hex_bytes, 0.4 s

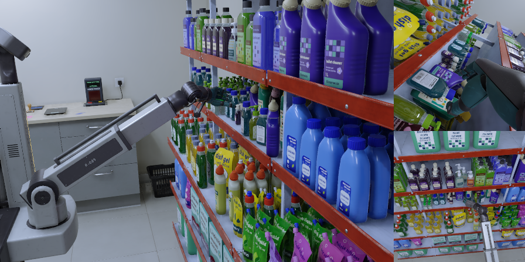R 134 359 1691, 93 33 14, -15 3 99, 73, tips 15 4 122, 21 92 122, 4 92 123, -12 90 119, -28 92 103. Base. Camera 832, -1 27 96, 100 4 0

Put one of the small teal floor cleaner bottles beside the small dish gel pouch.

7C88138CC7B281C80457980182A8007FF7BA8008017B28018017C98007FF7D0807800800800
